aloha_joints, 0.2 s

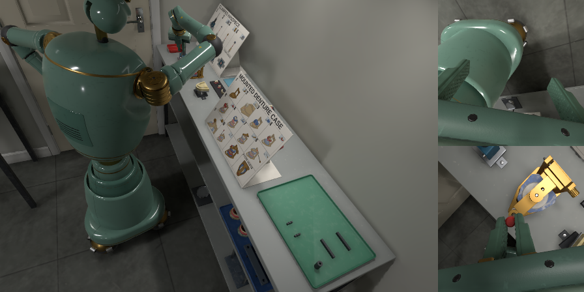R joints 114 16 -94 85 -121 94 23, 587 -23 1021, 32 10 -94, 32 -95 1, 12. L joints -18 85 -52 125 -155 33 -23, 113 339 650, -8 -26 -96, 96 24 -15, 110. Torso joints 261. Base. Camera -574 -778 1744, 64 25 -72, 47 -88 11
[-0.306, 1.491, -0.903, 2.187, -2.713, 0.568, -0.398, 1.00, 1.990, 0.286, -1.639, 1.491, -2.119, 1.642, 0.400, 0.11, 0.261, 0.000, 0.000, 0.000]

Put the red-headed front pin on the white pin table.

[-0.306, 1.491, -0.903, 2.187, -2.713, 0.568, -0.398, 1.00, 1.980, 0.287, -1.641, 1.491, -2.122, 1.634, 0.405, 0.00, 0.261, 0.000, 0.000, 0.000]
